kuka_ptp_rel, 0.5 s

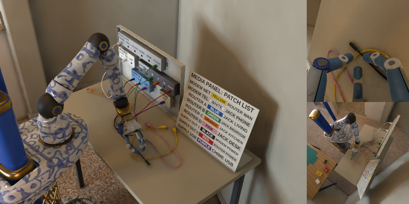R joints 5 49 -13 127 -80 36 -8, 330 -267 830, -21 -67 -71, 21 68 -71, 22, tips 0 -19 146, 16 10 147, -17 10 146. Torso joints 571. Base. Camera -570 -1078 2030, 62 50 -60, 63 -78 0

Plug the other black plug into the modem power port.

PTP_REL {A1 1.60, A2 1.69, A3 -2.30, A4 -0.65, A5 -4.62, A6 -2.39, A7 1.85}
GRIP(21.9)
